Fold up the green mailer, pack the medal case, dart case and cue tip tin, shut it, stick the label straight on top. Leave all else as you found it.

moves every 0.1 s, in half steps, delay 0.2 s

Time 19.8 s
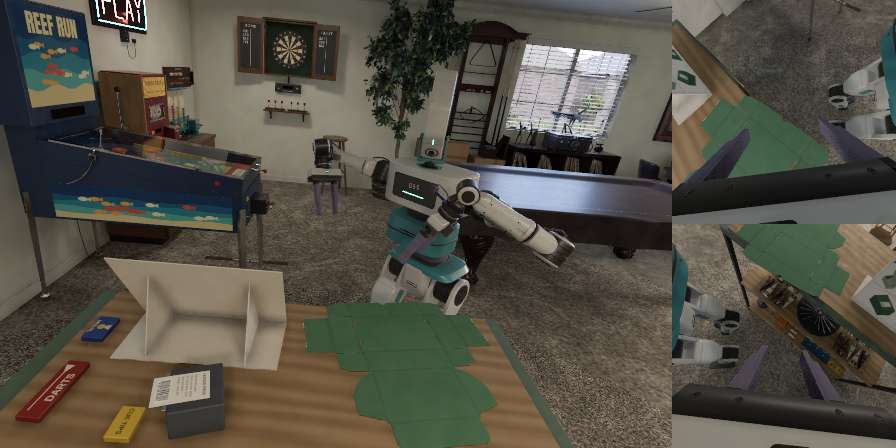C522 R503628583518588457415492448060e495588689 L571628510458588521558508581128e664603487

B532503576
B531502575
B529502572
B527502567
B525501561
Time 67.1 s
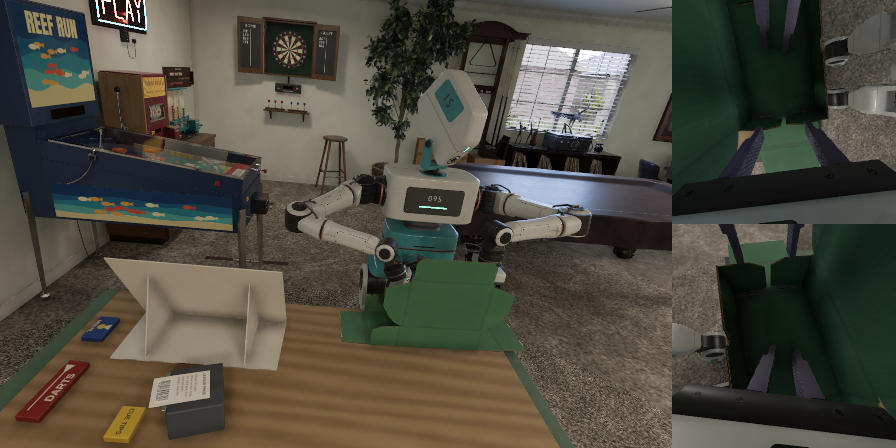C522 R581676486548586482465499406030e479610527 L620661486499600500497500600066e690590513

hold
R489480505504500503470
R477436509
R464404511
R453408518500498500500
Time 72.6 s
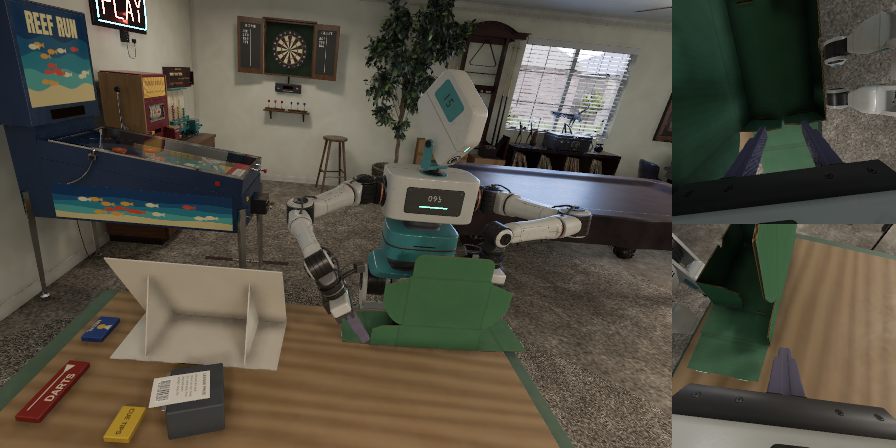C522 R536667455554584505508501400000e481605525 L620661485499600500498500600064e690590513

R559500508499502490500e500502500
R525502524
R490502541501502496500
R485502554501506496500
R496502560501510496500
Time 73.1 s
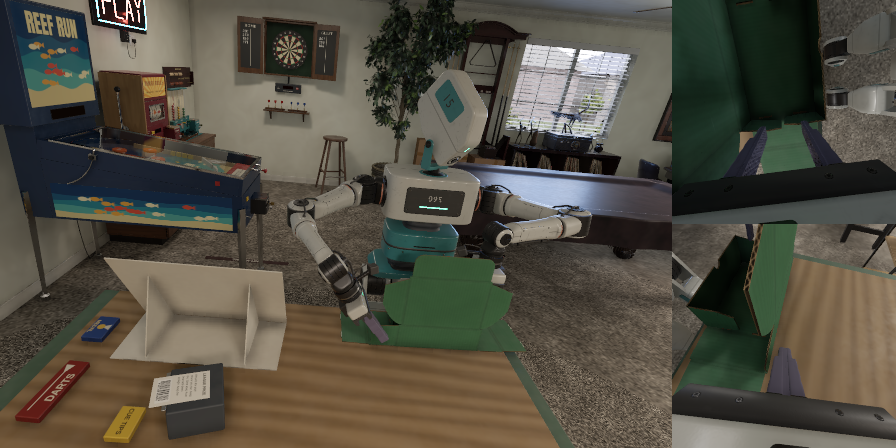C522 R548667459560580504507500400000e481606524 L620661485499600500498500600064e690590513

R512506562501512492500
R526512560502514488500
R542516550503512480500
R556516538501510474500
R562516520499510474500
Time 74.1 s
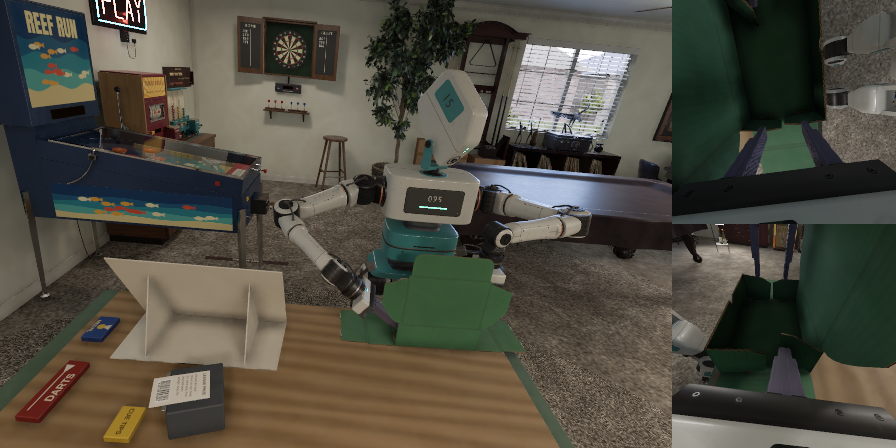C522 R566672477582557490487500401000e468614543 L620661485499600500498500600064e690590513

R518500474
R508500485
hold
hold
hold
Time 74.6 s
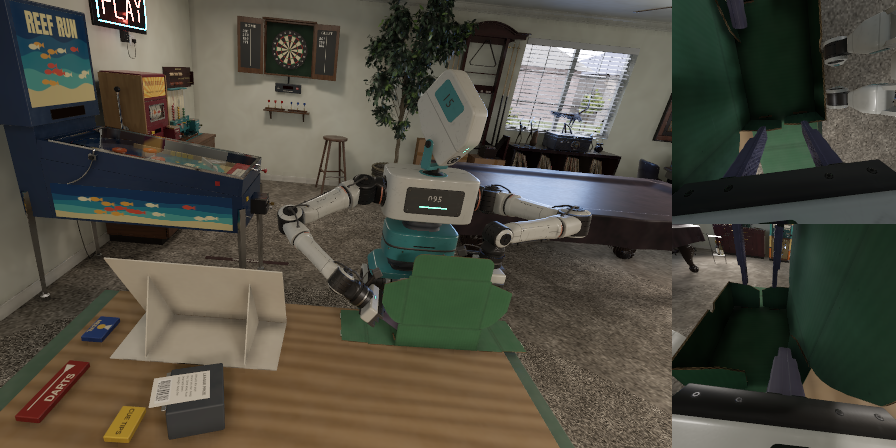C522 R572673471584553488486500401000e472617538 L620661485499600500498500600064e690590513

hold
hold
R499502496
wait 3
R453496520501496510500
R406488540501492520500
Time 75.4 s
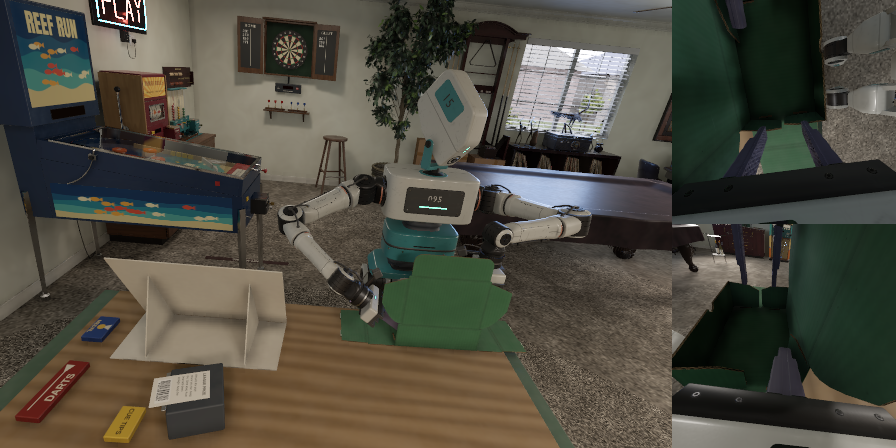C522 R572673471584553488486500401000e472617537 L620661485499600500498500600064e690590513

R390480538494484529500
R396482524487476535500
R418488513479468536500
R442498508473462533500
R459504507472458531500
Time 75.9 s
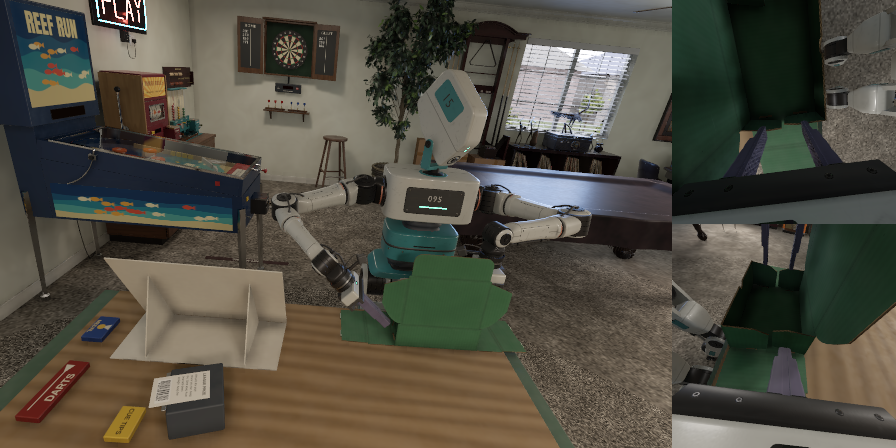C522 R550669478573568493497493400000e465609547 L620661485499600500498500600064e690590513

R465504505472456529500
R465504503474456529500
R465504503476456529500
R467504504478454527500
R465504503480452526500e503484490
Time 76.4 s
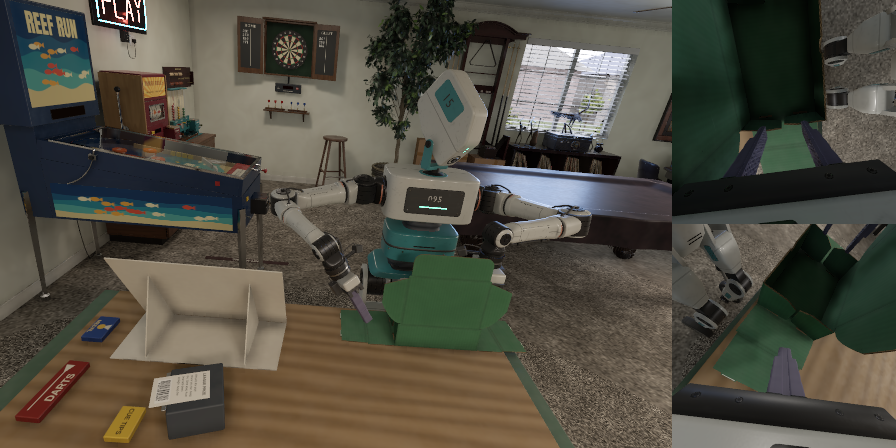C522 R538669480552585497539473412000e465605546 L620661485499600500498500600064e690590513

R465502503482452526500 Le500498500
R465502505484452528500
R465504505488450527500
R465504503490450527500
R465502503492450527500
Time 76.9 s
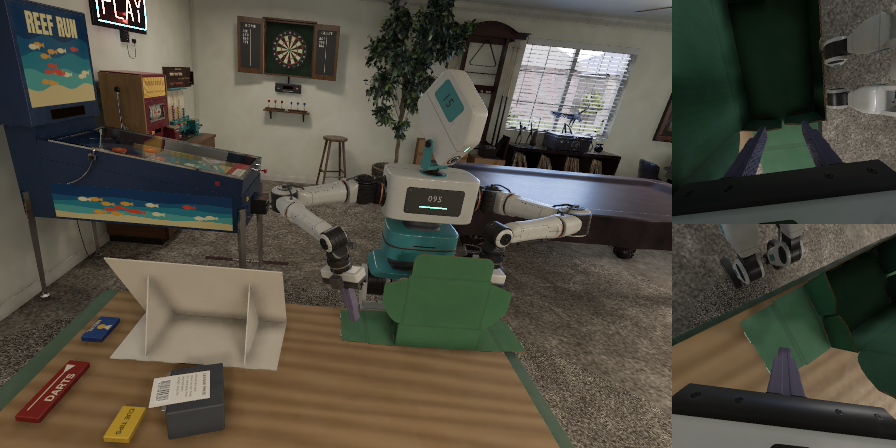C522 R528670481530595498579474445000e466602544 L620661485499600500498500600064e690589513

R465502505495448526500
R460510509497450524500
R460518513497456522500
R475514509498474514500
hold
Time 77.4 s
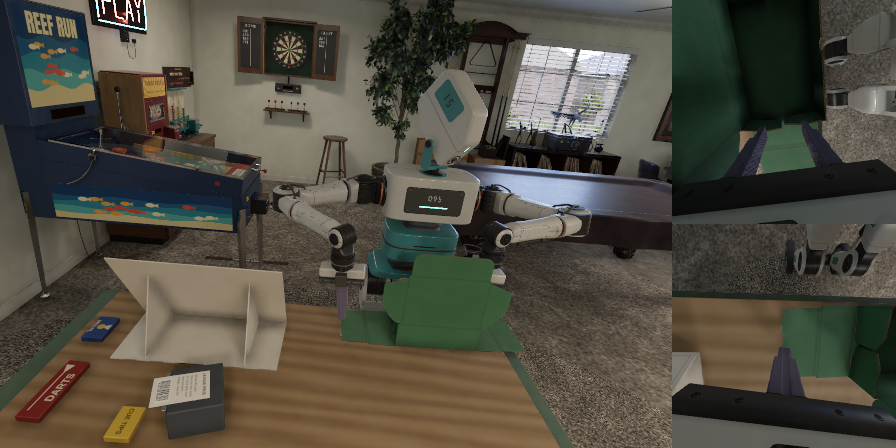C522 R517671483504600500600496495000e467601542 L620661485499600500498500600064e690589513

R500502498
hold
hold
hold
hold
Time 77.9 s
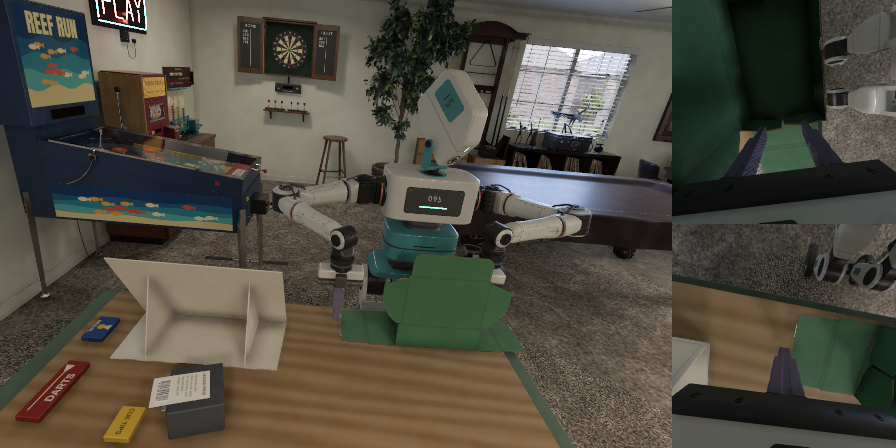C522 R515673484500600500600500503000e467601542 L620661485499600500498500600064e690589513

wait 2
R503518504
R503534508500502500500
R501532506
R500520500
R500510498
R502504498
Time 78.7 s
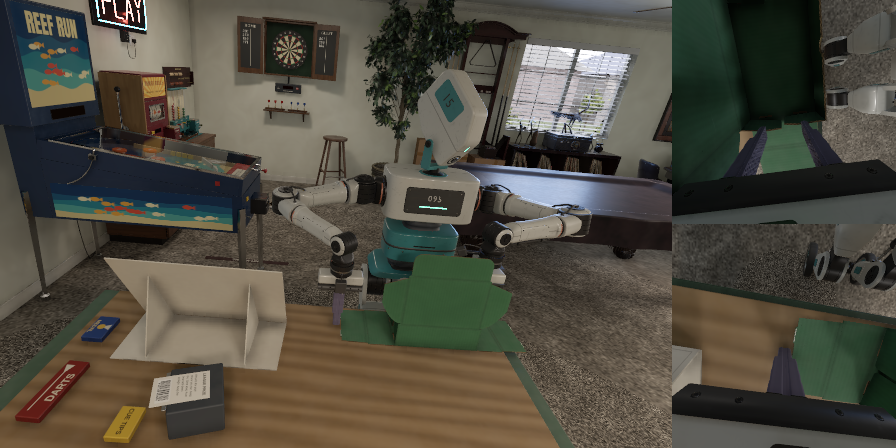C522 R515678485500600500600500502000e467603542 L620661485499600500498500600064e690589513

R512504500
R522504501
R518504500
hold
R512498500
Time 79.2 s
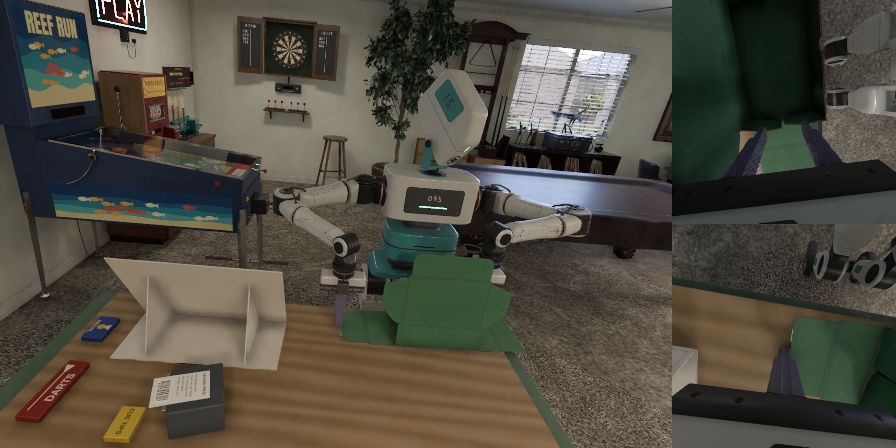C522 R517679485499600499600501501000e467603541 L620661485500600500498500600064e690589513

R512494502
R512490500501500494500
R512488500502500488500
R512486500500498482500
R512484500501498476500
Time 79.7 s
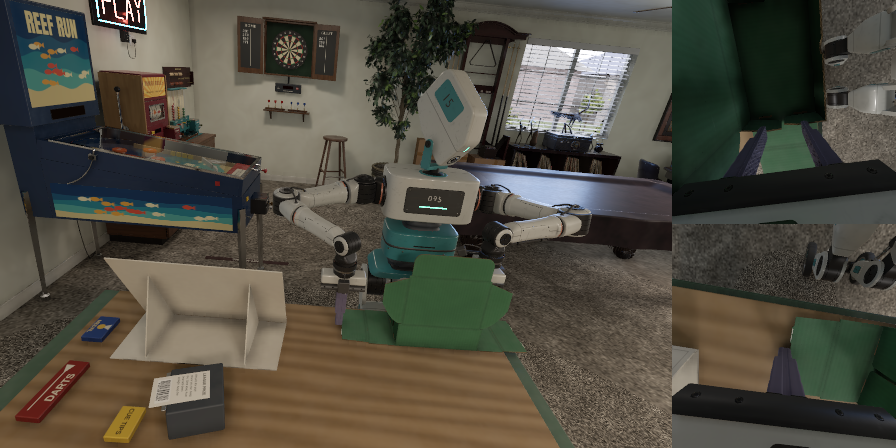C522 R518677485502600500600498501000e467603542 L620661485500600500498500600064e690589513

R514480500502500470500
R518476500501500466500
R524480499501504460500
R530486500504508454500
R534496501504508452500
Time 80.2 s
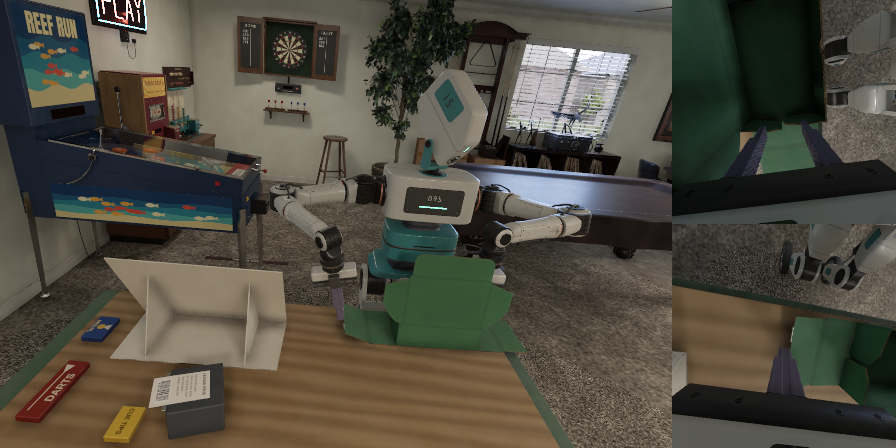C522 R519672485525597500597475500000e464603548 L620661485500600500498500600064e690589513

R540506501506508452500
R542514500508510457500
R543516498507508461500
R536512499503504474500
R530504502502502486500
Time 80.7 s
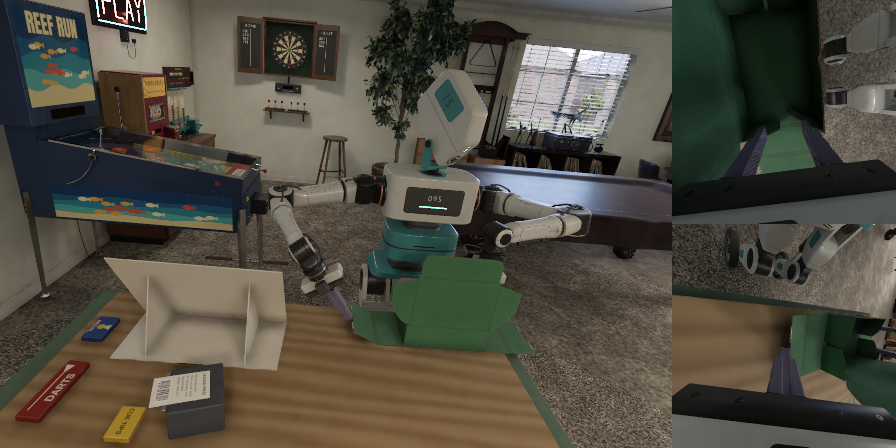C522 R526673485561579501579439490000e461605555 L620661486500600501498499600065e690589513

R526490503
R526480503
R528472502503498496500
R532470502503498494500
R534470503e501490494
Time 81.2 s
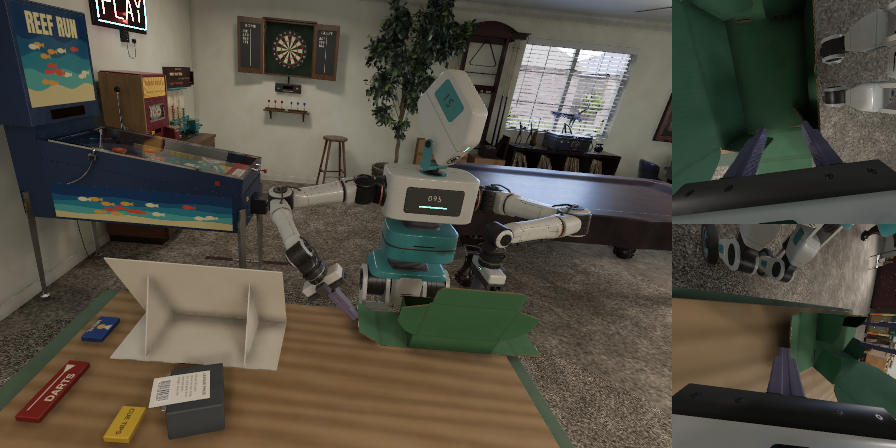C522 R530670485568573500573433488000e461607555 L621662486501600502498498600064e690589513

R534470503
R534468503503500496500
R534472504
R522484503501498496500
R510496501
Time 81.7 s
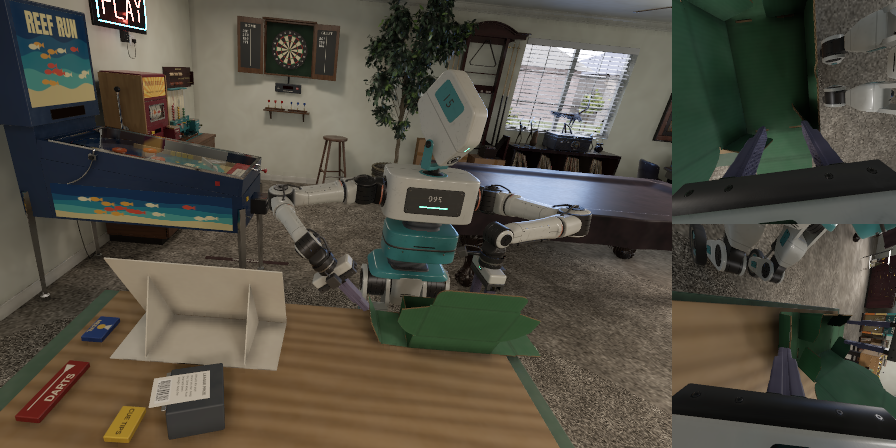C522 R538661485570571500571431487000e462605554 L621662486501600502498498600065e690589513

hold
hold
R490476501 L495498495
R480452501502498502500 L495486495
R486450500498498514500 L496472497
